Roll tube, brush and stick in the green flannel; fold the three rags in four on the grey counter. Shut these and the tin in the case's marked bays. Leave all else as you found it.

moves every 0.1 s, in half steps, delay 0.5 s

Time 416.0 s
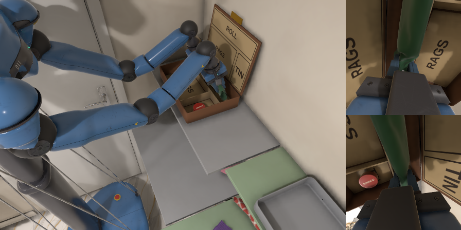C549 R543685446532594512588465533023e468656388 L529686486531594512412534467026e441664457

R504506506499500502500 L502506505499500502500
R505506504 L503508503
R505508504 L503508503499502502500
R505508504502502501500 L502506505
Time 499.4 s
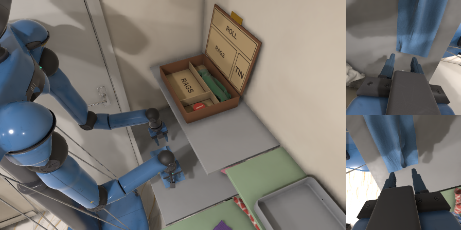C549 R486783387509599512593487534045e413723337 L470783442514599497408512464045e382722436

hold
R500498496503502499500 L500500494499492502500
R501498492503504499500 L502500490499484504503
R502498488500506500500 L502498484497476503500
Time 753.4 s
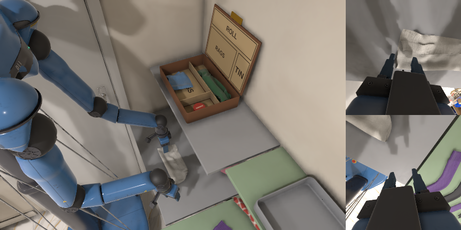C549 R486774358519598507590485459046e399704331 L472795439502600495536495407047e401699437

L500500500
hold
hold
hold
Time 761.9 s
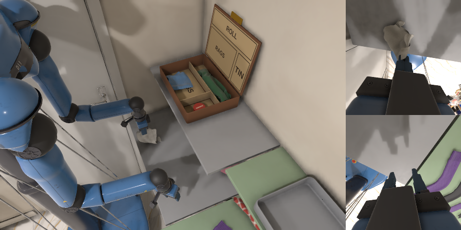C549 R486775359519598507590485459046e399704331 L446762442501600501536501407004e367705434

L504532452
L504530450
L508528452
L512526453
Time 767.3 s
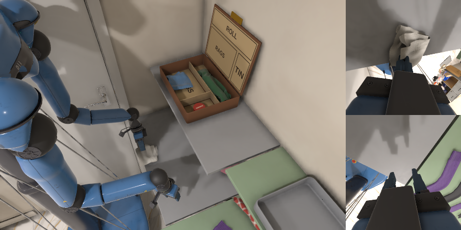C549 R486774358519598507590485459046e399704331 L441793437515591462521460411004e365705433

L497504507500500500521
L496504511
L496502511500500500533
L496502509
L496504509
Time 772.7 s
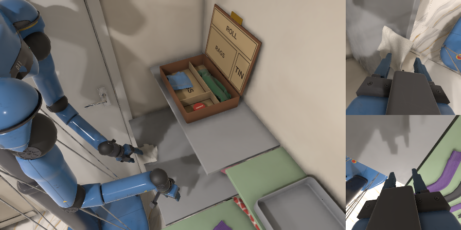C549 R486774358519598507590485459046e399704331 L435796426555580525427560468063e349702448

L500508500501500498500
hold
hold
hold
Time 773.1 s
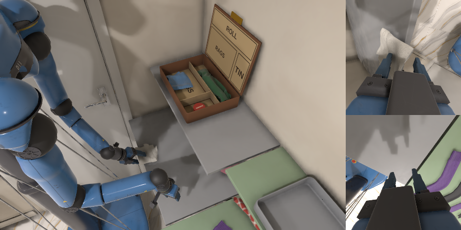C549 R486774358519598507590485459046e399704331 L439802427562574527432567471060e354703444

L496498499
L493498497
L486500497
L484500496
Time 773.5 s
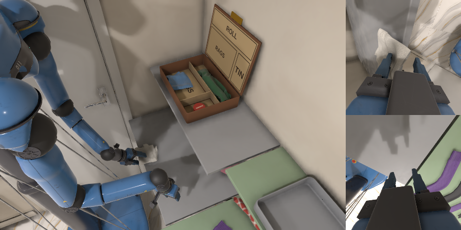C549 R486774358519598507590485459046e399704331 L439804427563573527433568471060e356704443

L485500494
L487500495
L489498496
L493498495
hold
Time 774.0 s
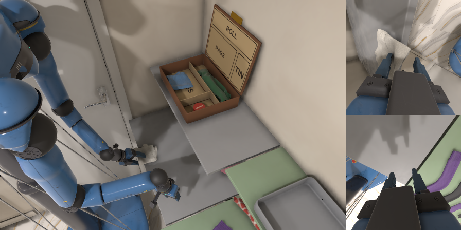C549 R486774358519598507590485459046e399704331 L437804427563573527433568471060e356703444

hold
L500500500
hold
L500500500500500500490
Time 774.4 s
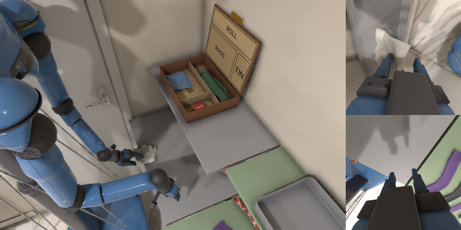C549 R486774358519598507590485459046e399704331 L434804426563573527433568471060e355703446

L502496501
L506492502500500500481
L506490502501500498500
L505492504501500498490
L506490502
L506490502501500498490
L505490504501500498490
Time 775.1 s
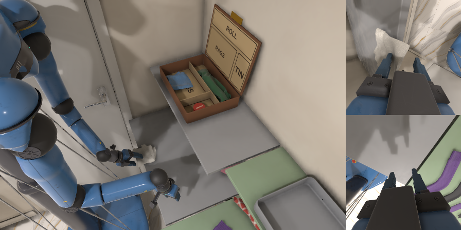C549 R486774358519598507590485459046e399704331 L434803425563573527433568471056e355703446

L506488502501500498492
L504488501
L504490501501500498494
hold
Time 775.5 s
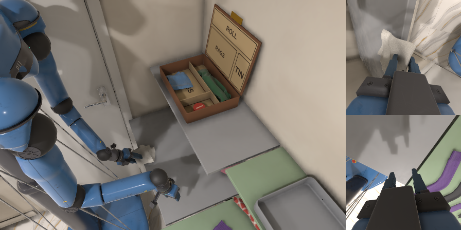C549 R486774358519598507590485459046e399704331 L436801426564572527434569471032e354703446

hold
hold
hold
hold
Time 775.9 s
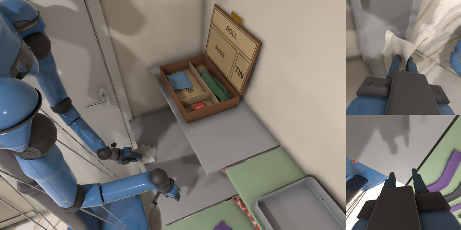C549 R486774358519598507590485459046e399704331 L437799427564571527434570472022e353703447

L500498500500500500492
L500498500500500500492
L500500500500500500492
hold
L500500500500500500495
hold
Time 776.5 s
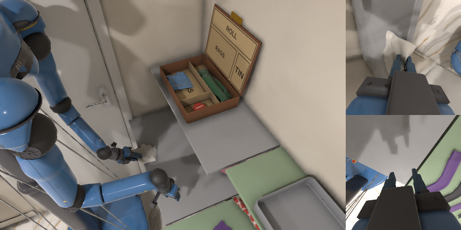C549 R486774358519598507590485459046e399704331 L437798427565571527435570472016e353702447

hold
hold
L500500500500500500490
hold
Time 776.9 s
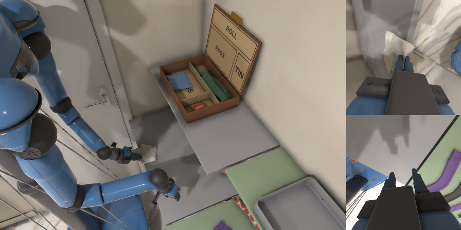C549 R486774358519598507590485459046e399704331 L437798427565571527435570472007e353702447

hold
hold
hold
hold
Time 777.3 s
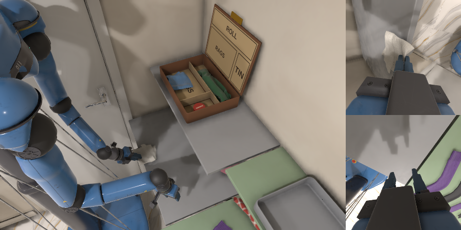C549 R486774358519598507590485459046e399704331 L437798427565571528435570472006e353702447

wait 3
L506486502499500504500
L513472505497502507500
L519460507496502511500
L522450509495502513500
L527446508496502511500
L527446508498502512500
L528446505498502512500
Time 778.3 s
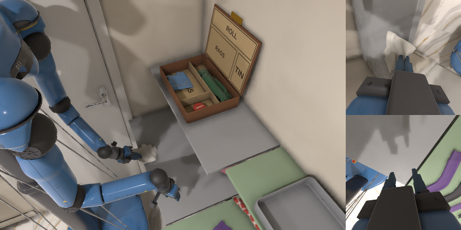C549 R486774358519598507590485459046e399704331 L438796427563572527433569472005e352702447

L529446503496502511500
L529446503495500513500
L530448501495500513500
L528452500496502511500
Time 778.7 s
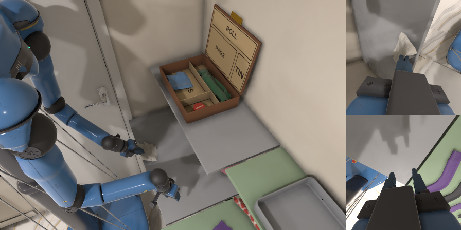C549 R486774358519598507590485459046e399704331 L443785429557579523427561470002e346701445

L524460499496502509500
L520470499498500506500
L513478501499500504500
L506488500
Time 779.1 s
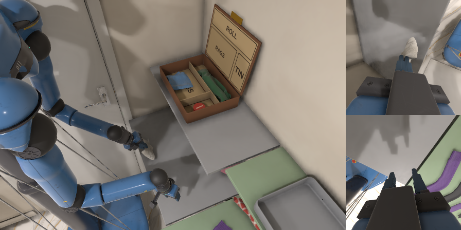C549 R486774358519598507590485459046e399704331 L449773429549585520421553469002e347702442

hold
hold
hold
hold
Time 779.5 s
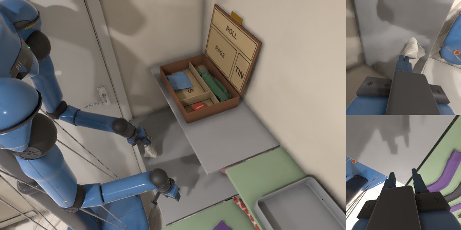C549 R486774358519598507590485459046e399704331 L454766429544588517418548468002e351703439

hold
hold
hold
hold
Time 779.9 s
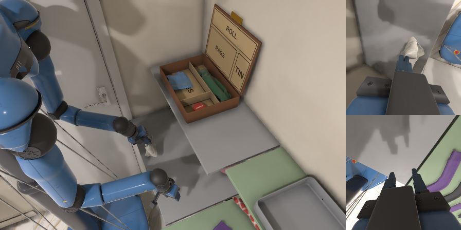C549 R486774358519598507590485459046e399704331 L455765429544588517418547468002e352703438

hold
hold
hold
hold
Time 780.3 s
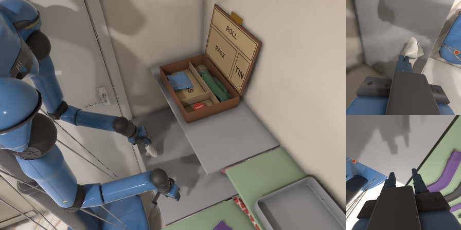C549 R486774358519598507590485459046e399704331 L455765429544588517418547468002e352703439

L504482501
L510462502501500498500
L516444502501502496500
L520432504501502496500
L522424504501502496500
L520424504501502496500
L519426501502502494500
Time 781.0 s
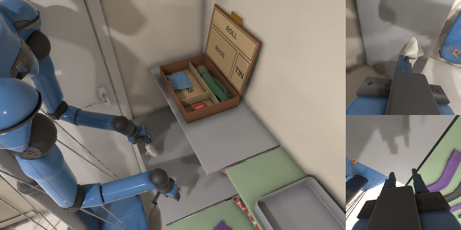C549 R486774358519598507590485459046e399704331 L456762430544588517418547469002e352703438

L520426499502502494500
L518426498503502497500
L518424498501502496500
L517424496502502494500
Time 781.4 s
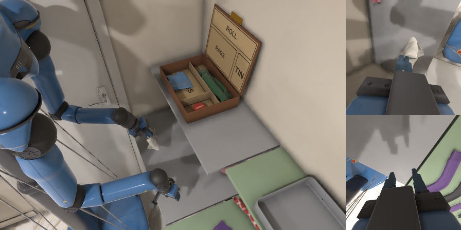C549 R486774358519598507590485459046e399704331 L460747430547586517419550470002e354704438

L517424496503504493500
L515424495504506491500
L516422493502506488500
L515422489502506488500
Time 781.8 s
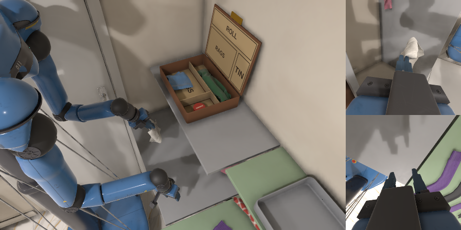C549 R486774358519598507590485459046e399704331 L464730430551584518420554473002e359704437

L517422485505506487500
L517422485503506486500
L516420487503508486500
L515422489503508486500
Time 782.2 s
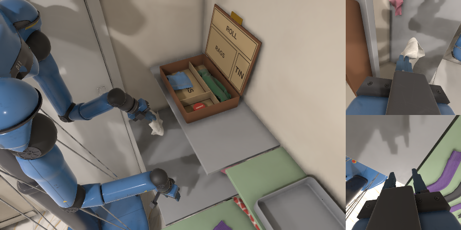C549 R486774358519598507590485459046e399704331 L467713429556581517423559476002e365705435

L516424491503506486500
L518426498504504489500
L519424507504502489500
L524422516502500490500
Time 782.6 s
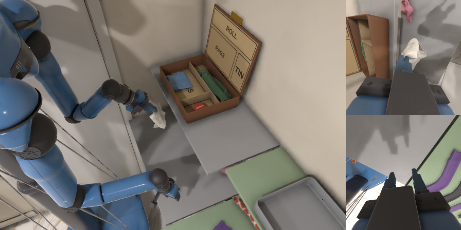C549 R486774358519598507590485459046e399704331 L471696426565574516428567481002e373705433

L527422524502500490500
L533430532502500490500
L537440538502498490500
L539462543502494494500
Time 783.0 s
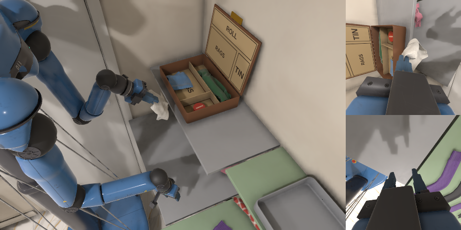C549 R486774358519598507590485459046e399704331 L474679425572567516434574487002e384703430

L542480546500492500500
L545490554499492502500
L550494560499492504500
L551498561498490506500
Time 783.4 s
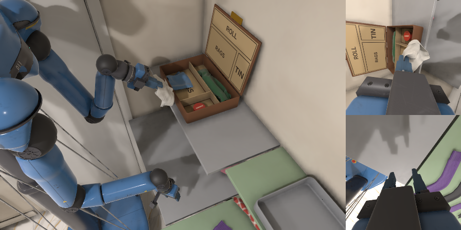C549 R486774358519598507590485459046e399704331 L481663431577561516440579487002e400699428

L552500559500490506500
L550510554498492512500
L545522545493492517500
L539532537493494517500
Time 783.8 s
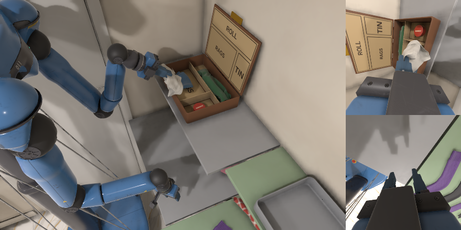C549 R486774358519598507590485459046e399704331 L491658442576562521440579484002e410695431

L533538530494494515500
L524534520496496511500
L516524513497498507500
L508510507499498504500
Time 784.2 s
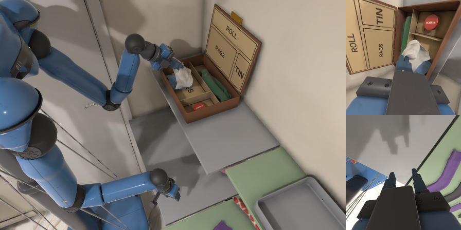C549 R486774358519598507590485459046e399704331 L502660454569568524436573478002e419689437

hold
hold
hold
L498500499
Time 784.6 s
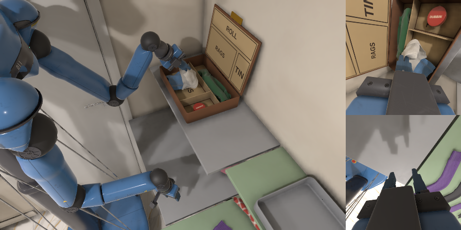C549 R486774359519598507590485459046e399704331 L509668460561576523429565473002e424686441

hold
hold
hold
hold
